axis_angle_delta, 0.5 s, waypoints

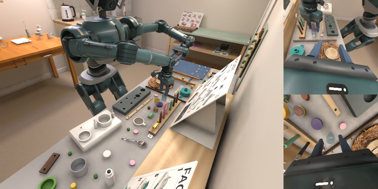R 434 83 68, -1 0 -100, -87 50 0, 49. L 367 309 196, -21 -85 -48, -97 26 -3, 54. Base. Camera 741 -650 605, -44 68 -59, 82 57 4

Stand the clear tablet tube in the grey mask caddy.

right position: 0.5 0.6 -2.9; rotation: 0.09 0.98 -0.15 0.5; gripper: 4.6
left position: 0.0 0.0 0.0
base: 0.0 0.0 0.0
